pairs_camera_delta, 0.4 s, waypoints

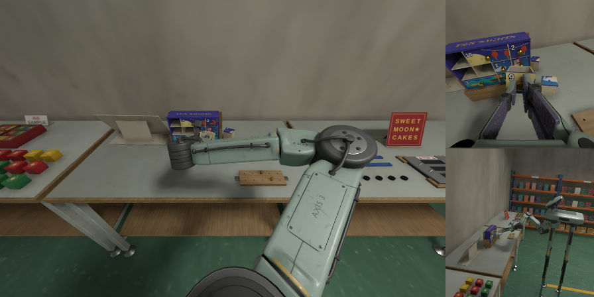R -79 -40 636, 12 -22 97, 98 19 -8, 11. Base. Head 11 39. Camera 559, 0 -78 -63

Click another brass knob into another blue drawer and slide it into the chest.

position x=-97 y=+17 z=+44 rotation rx=+23.5 ry=-0.7 rz=-13.2 grip=-11
